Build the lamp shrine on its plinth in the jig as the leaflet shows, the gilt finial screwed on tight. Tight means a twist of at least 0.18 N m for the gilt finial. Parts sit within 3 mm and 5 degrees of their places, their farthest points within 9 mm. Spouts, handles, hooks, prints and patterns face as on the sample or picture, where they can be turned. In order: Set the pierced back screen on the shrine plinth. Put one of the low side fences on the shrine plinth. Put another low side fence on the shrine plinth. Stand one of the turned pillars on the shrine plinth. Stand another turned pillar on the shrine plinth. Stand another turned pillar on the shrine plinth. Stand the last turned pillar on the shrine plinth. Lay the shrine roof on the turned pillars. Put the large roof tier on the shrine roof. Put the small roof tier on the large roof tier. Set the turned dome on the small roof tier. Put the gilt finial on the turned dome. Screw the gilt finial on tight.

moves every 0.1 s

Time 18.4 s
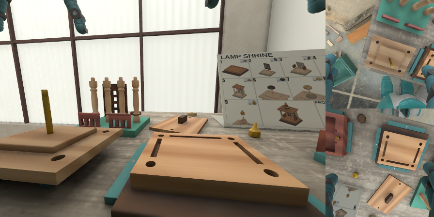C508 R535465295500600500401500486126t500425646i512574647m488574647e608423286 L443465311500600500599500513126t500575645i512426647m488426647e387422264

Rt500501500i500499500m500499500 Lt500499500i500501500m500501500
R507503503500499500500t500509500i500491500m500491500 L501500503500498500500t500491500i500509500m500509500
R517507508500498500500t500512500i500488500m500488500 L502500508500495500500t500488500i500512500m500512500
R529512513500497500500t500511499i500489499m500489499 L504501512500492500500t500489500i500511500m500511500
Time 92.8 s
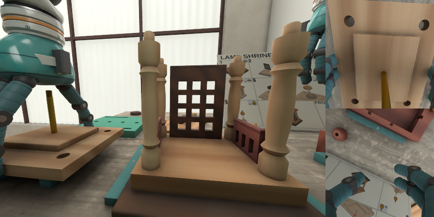C508 R590488320500600500407500464045t500468645i512530646m488530646e632444260 L455515298499600499513501599126t500580642i512432647m488432647e385447277

Li500530503m500529503
hold
Li500528503
hold
Lt500465509i500525503m500525503
Lt500485505i500511502m500511502
Lt500501500i500500501m500500501
Lt500502499i500499500m500499500
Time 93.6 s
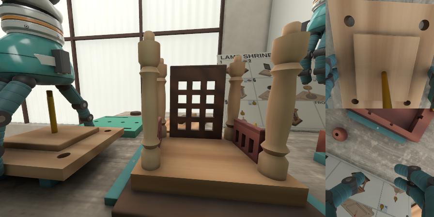C508 R590488320500600500407500464045t500468645i512530646m488530646e632444260 L455515298500600500513500599126t500582642i512431646m488431646e385447277

Lt500503499i500498501m500498501
Lt500503498i500497500m500497500
Lt500506496i500489496m500489496
Lt500502499
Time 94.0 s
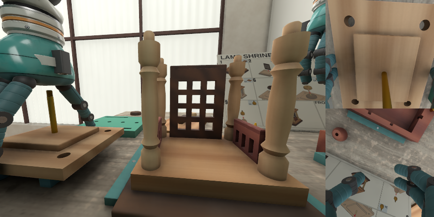C508 R590488320500600500407500464045t500468645i512530646m488530646e632444260 L455516298500600500513500599126t500586639i512426646m488426646e385447277

Lt500498501
Lt500496502
Lt500496502
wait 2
L500500501
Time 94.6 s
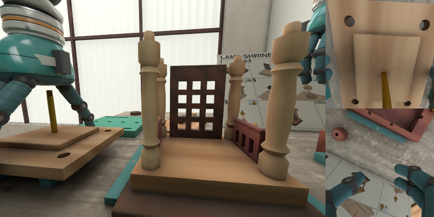C508 R590488320500600500407500464045t500468645i512530646m488530646e632444260 L455516298500600500513500599126t500583641i512419643m488419643e385447277

L500501502
L501502503
L501502503
L500502502
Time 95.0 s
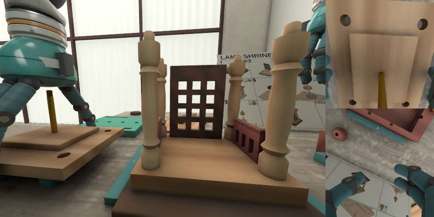C508 R590488320500600500407500464045t500468645i512530646m488530646e632444260 L455516299500600500513500599126t500583641i512419643m488419643e385447277

hold
L500500500
hold
Lt500497501i500502501m500503501
Lt500489504i500511504m500511504
Lt500488504i500513504m500512504
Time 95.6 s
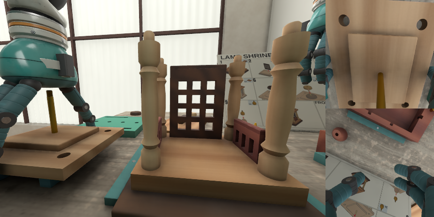C508 R590488320500600500407500464045t500468645i512530646m488530646e632444260 L455516299500600500513500599126t500579643i512422644m488423644e385447277

Lt500493502
Lt500497502i500509504m500510504
Lt500483506i500519506m500520506
Lt500468508i500529506m500529506
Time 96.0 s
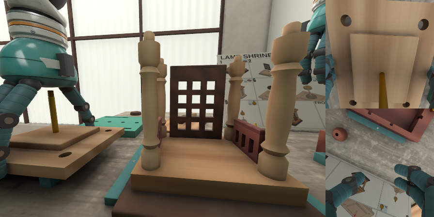C508 R590488320500600500407500464045t500468645i512530646m488530646e632444260 L455516299500600500513500599126t500578643i512429647m488429647e385447277

Lt500464508m500528505
Lt500459508i500531503m500532503
hold
Lt500461509
Lt500463508i500529504m500529504
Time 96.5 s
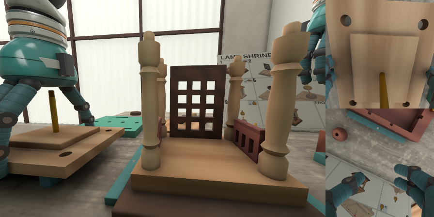C508 R590488320500600500407500464045t500468645i512530646m488530646e632444260 L455516299500600500513500599126t500578643i512429646m488430646e385447277

L500492500t500465508i500527504m500527504
L500479500t500466508i500525504m500526504
L501464500m500525504e502481494
L502452500t500467508i500524504e503477493
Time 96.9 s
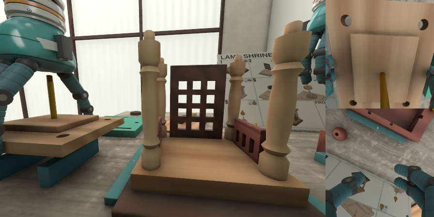C508 R590488320500600500407500464045t500468645i512530646m488530646e632444260 L455508299500600500513500599126t500579643i512429646m488430646e385443276

L504447499t500468508e505477494
L507448499m500524504e509477497
L514452498e515478503
L523457497e521478508
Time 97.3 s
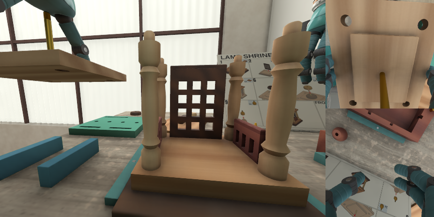C508 R590488320500600500407500464045t500468645i512530646m488530646e632444260 L459486299500600500513500599126t500578643i512429645m488429645e389433275

L532465496t500469508i500523504
L541473496
L546479497
L548483497
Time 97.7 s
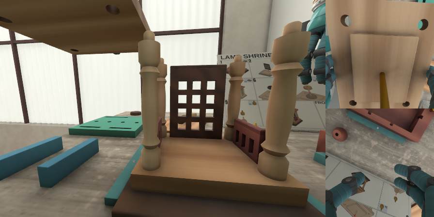C508 R590488320500600500407500464045t500468645i512530646m488530646e632444260 L476473297499600500513500599126t500578643i512429645m488429645e404425282

L549486496501499500500
L549488496
L549491496e546487508
L549494496e547489505
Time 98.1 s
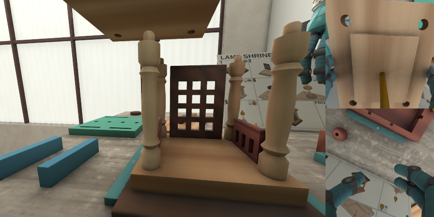C508 R590488320500600500407500464045t500468645i512530646m488530646e632444260 L498468296499600500512500599126t500578643i512429645m488429645e425419287

L544504496e541496505
L536515496e533503506
L523519498e520506506
L509518499e507506505
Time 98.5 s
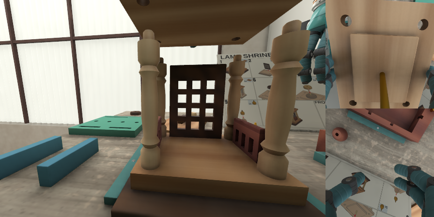C508 R590488320500600500407500464045t500468645i512530646m488530646e632444260 L513473294499600500512500599126t500578643i512429645m488429645e440419290

L501511500
hold
hold
hold
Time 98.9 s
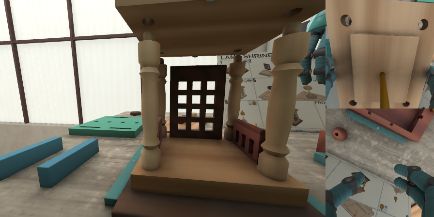C508 R590488320500600500407500464045t500468645i512530646m488530646e632444260 L514477294499600501512499599126t500578643i512429645m488429645e440421290

L500503500
L500506499
L501507499
L501506500
